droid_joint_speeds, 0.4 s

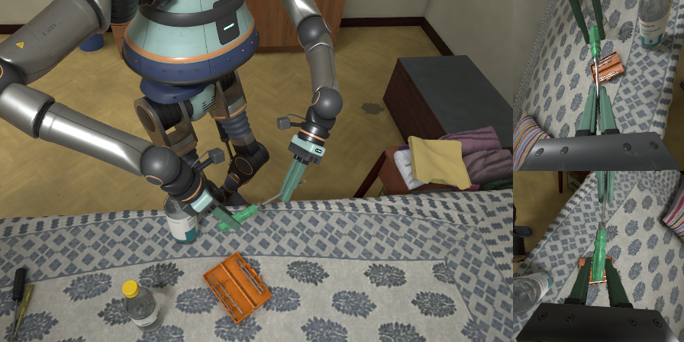R joints 61 79 -88 107 -92 36 -50, 435 -315 223, 37 37 -85, 91 -34 25, 24. L joints 51 -5 -61 59 65 -56 104, 485 -189 228, 8 -69 -72, -84 35 -42, 4. Torso joints 379. Camera 730 -609 896, -39 50 -77, 76 64 3

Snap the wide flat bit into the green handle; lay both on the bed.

[0.00, 0.00, 0.00, 0.00, 0.00, 0.00, 0.00, 0.99, 0.00, -0.06, -0.02, -0.04, -0.03, 0.02, 0.03, 1.00, 0.000]
